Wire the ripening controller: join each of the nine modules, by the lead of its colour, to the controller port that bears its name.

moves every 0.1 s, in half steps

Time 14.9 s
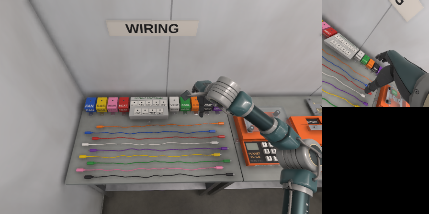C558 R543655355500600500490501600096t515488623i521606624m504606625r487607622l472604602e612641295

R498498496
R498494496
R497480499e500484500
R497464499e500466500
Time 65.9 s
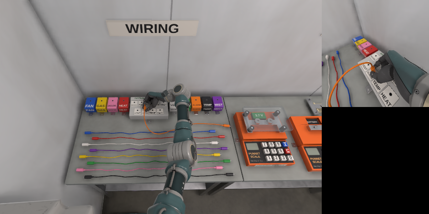C558 R487714386446573459438499579001t517536624i517559626m507546562r490543555l478542551e525673307

hold
R498514490
R499508492
R498502494
R496496495
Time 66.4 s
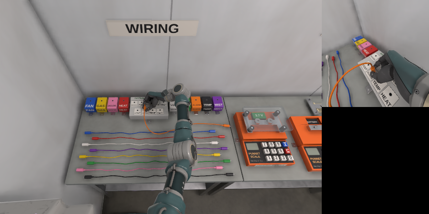C558 R487714386446573458438500579001t516536624i517558626m507546562r490543555l478542551e525673307

R497496497
hold
Rt502523491i504476489
Rt501515495i502484494
Rt501514495i502485494
Rt502515495
R496498495
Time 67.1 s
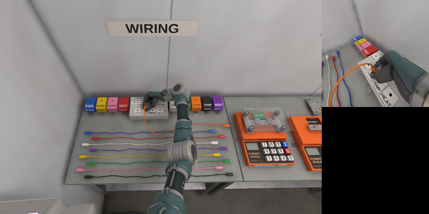C558 R487713386447573458438500579003t516535624i516559626m507546562r490543555l478542551e525673307

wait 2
Rt501513496i502487496
Rt501504499i501496499
Rt500499500i500501500
Rt500499500i500501500
Rt500498500i499502500
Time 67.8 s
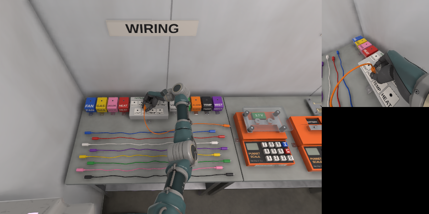C558 R486713386447573458438500579006t515532624i516561626m507546562r490543555l478542551e526673307

Rt501498500i500502500
Rt500495500i499506500m500500502r500499501l500499501
Rt500495500m500498506r500497503l501498505
Rt500497500m500499504r500499504l500499503
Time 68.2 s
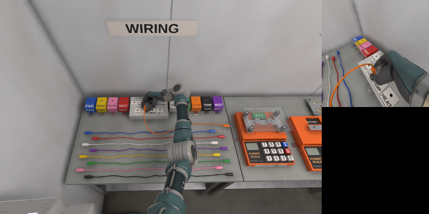C558 R486713386447573458438500579013t515527624i515566626m507544566r490541558l478541554e525673307

Rt500499500i500501499m500499506r500500505l501498505
Rm499501504r500499506l500500503
Rm499501504r500500504
Rm500500502r500500502l500500502
Rm500500502r500500502
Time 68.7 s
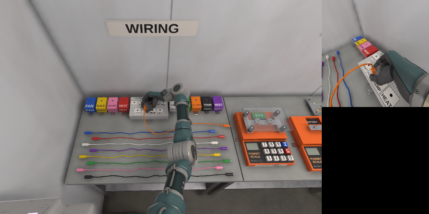C558 R486713386447573458438500579013t515527624i515567625m506544572r490541564l478540558e525673307

Rm500500502
Rm500500502
R499496498r500499501l501500501
R509482505m500499501
R519464514l501499501
R528438521
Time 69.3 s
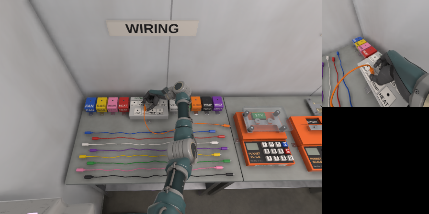C558 R489710388446573458438500579013t515527624i515567625m506543574r490540566l479539560e525670309

R530420520
R518414508502504499500
R503420490501508497500
R488438470501512497500e548536465
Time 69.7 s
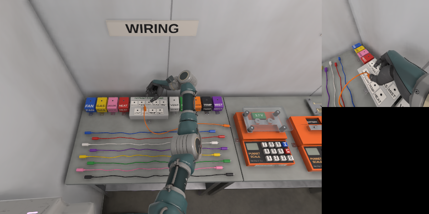C558 R493694390446574460441500580013t515527624i515567625m506543574r490540566l479539560e529665310

R470460454501514497500
R457480438499516498500
R443488430501518497500
R433492421501520497500
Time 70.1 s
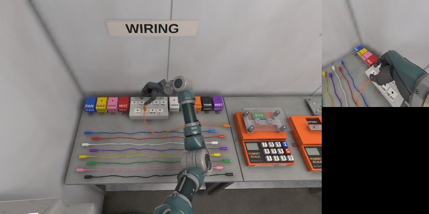C558 R485688379443575467450501587013t515527624i515567625m506543574r490540566l479539560e539677298

R425498416501518497500
R421504418501518497500
R419510423501518497500
R418516426499516498500
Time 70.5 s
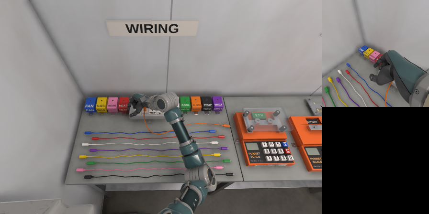C558 R468689363441577476463501593013t515527624i515567625m506543574r490540566l479539560e542687287

R417520428499516498500
R414522432501518497500
R411526437501518497500
R410532439501518497500
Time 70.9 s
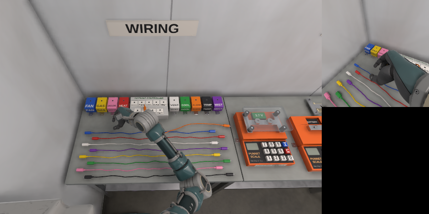C558 R450694349440578483475501597013t515527624i515567625m506543574r490540566l479539560e537695281

R410538444500518496500
R410540450500518496500
R412546460502520495500
R415552468503520497500
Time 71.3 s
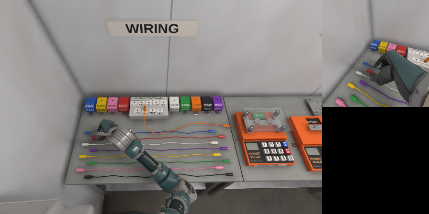C558 R432702339440580492488501599013t515527624i515567625m506543574r490540566l479539560e523704277

R428554478503518497500
R445550486501514497500e461514490
R463544494501510497500e484502504
R477534501e493500503
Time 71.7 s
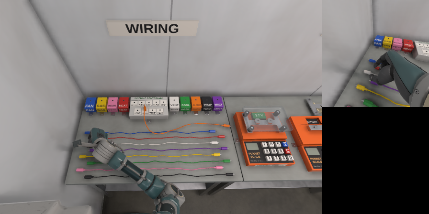C558 R420713337441581499499500600013t515527624i515567625m506543574r490540566l479539560e514708273

R487520499
hold
hold
hold
hold
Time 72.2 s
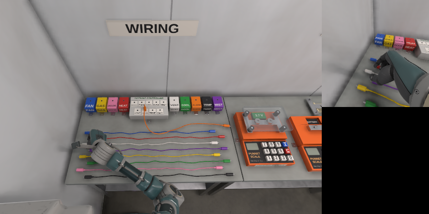C558 R418716337441581500499500600013t515527624i515567625m506543574r490540566l479539560e513708273

hold
hold
R498500501
hold
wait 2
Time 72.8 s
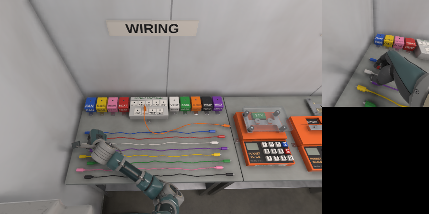C558 R418716337441581500499500600013t515527624i515567625m506543574r490540566l479539560e513708273

R486514502
R472530505
R467542505499500498500
R473542502
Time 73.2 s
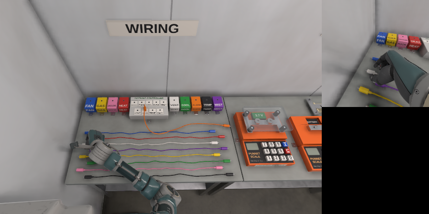C558 R414721338442581499499500600013t515527624i515567625m506543574r490540566l479539560e510709273

R483536501
R491526499
R495516498
hold
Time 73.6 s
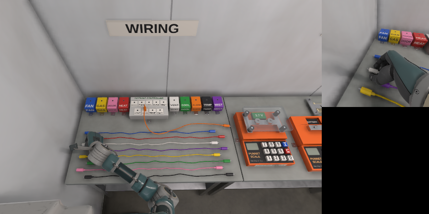C558 R412726339442581500499500600013t516527624i515567625m506543574r490540566l479539560e508710271

Rt499505499i501497499
Rt499511498i501490498m500500497r500500498l500500498
Rt500517495i502484496r500500497
R499502498t500519493i503483494m500500497r500500497l501500497
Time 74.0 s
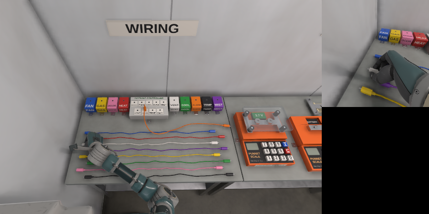C558 R411726338442581499499500600002t518534623i516560624m506543572r490540564l479539558e508710271

R499498498t500517493i503485494m500500497r500500497
R499498498t500516494i502484494m500500497r500500497l501501497
Rt499509497i500490497m500500497r500500497
Rt500504499i500496499m500500497r500500497l500500498
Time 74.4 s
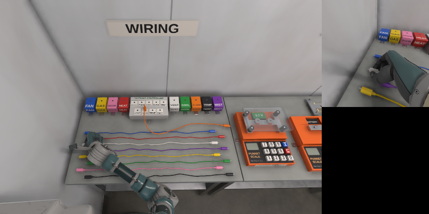C558 R412726338442581499499500600001t517536623i516560624m507543568r490540561l479540555e508710271

Rm500500497r500500497l500500498
Rm500500497l500500498
Rt500506499i501494499r500501498l500501498
Rm500501498
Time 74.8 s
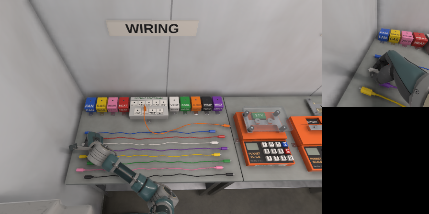C558 R412726338442581499499500600002t517535623i516560624m507543564r491540558l479540552e508710271

hold
Rt500507498i500492498m500501499r499501499l500501499
hold
hold
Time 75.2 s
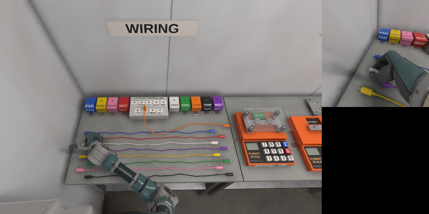C558 R412726338442581499499500600002t517535624i516560625m507544563r490541556l478541551e508710271

Rt500508498i501492497r500502499
R499500498
R499496498
R499490498
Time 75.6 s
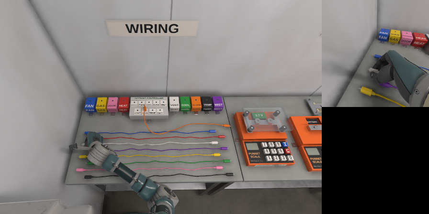C558 R412726338442582499499500600002t516535624i516560624m507545563r490543556l478541551e508710271

R497484499
R500478500
R503474501e503492514
R512464508500502494500e501486528
